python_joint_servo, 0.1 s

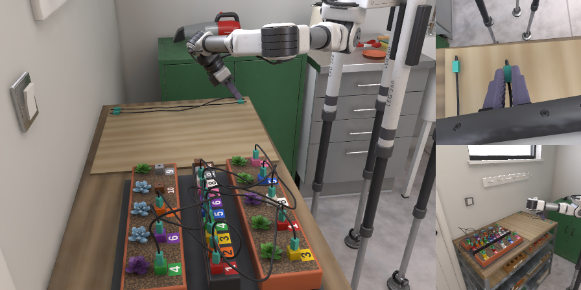R joints -33 99 100 113 55 94 109, 537 -141 88, -55 16 -82, 14 99 10, 11. Torso joints 678. Base. Camera 1076 1047 609, -32 -81 -48, -93 37 -1
arm.servo_j([-0.572, 1.732, 1.746, 1.978, 0.957, 1.637, 1.909])
arm.gripper.move(0.011)
torso.move(0.678)
base.move(0.000, 0.000, 0.000)

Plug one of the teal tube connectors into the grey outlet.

arm.servo_j([-0.699, 1.814, 1.696, 2.019, 1.024, 1.639, 1.913])
arm.gripper.move(0.000)
